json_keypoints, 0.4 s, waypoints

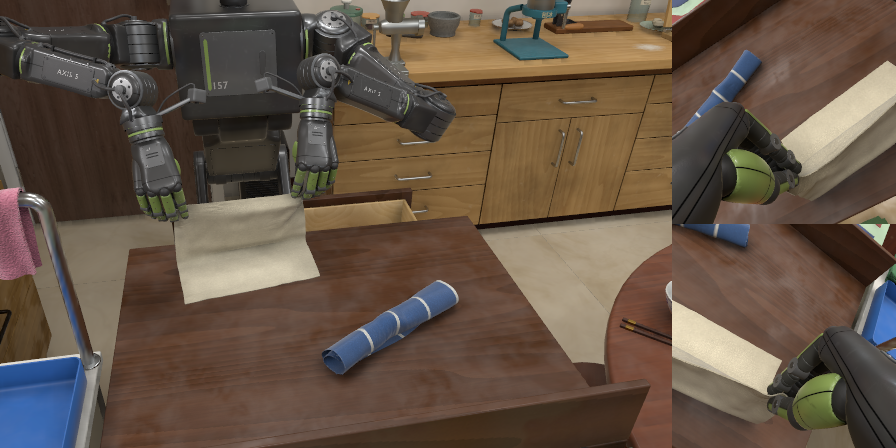R 480 -144 922, -15 13 -98, 98 12 -14, 0, tips 15 38 125, 22 50 125, 4 48 126, -13 47 122, -28 49 109. L 445 77 922, -13 -18 -97, -99 2 13, 0, tips 14 -40 125, 22 -47 125, 4 -48 126, -12 -47 122, -28 -49 109. Base. Camera 1435 -62 1496, -82 18 -54, 20 98 1
{"right": {"points": [498.0, -158.9, 1039.6, 469.8, -144.8, 923.4, 489.5, -142.4, 920.6], "thumb": [14.7, 37.9, 125.3], "index": [21.6, 49.6, 125.4], "middle": [4.1, 48.0, 126.1], "ring": [-12.5, 46.6, 121.9], "little": [-27.8, 48.6, 109.2]}, "left": {"points": [460.7, 98.9, 1039.0, 435.3, 77.0, 923.3, 455.1, 76.5, 920.8], "thumb": [13.8, -39.9, 125.0], "index": [22.2, -47.4, 124.8], "middle": [4.0, -48.5, 126.2], "ring": [-12.5, -46.6, 122.0], "little": [-27.7, -49.3, 109.2]}, "base": [0.0, 0.0, 0.000]}

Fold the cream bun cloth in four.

{"right": {"points": [466.3, -164.0, 1035.9, 437.9, -149.7, 919.7, 457.5, -147.2, 916.9], "thumb": [15.7, 51.4, 121.2], "index": [20.4, 42.5, 122.9], "middle": [4.1, 44.6, 124.4], "little": [-27.9, 49.0, 109.2]}, "left": {"points": [429.2, 94.6, 1035.4, 402.8, 72.7, 920.0, 422.6, 72.2, 917.3], "thumb": [15.6, -52.6, 120.7], "index": [20.7, -41.3, 122.7], "middle": [4.5, -44.2, 124.1], "ring": [-12.5, -47.4, 122.0], "little": [-27.5, -49.6, 109.2]}, "base": [0.0, 0.1, 0.000]}
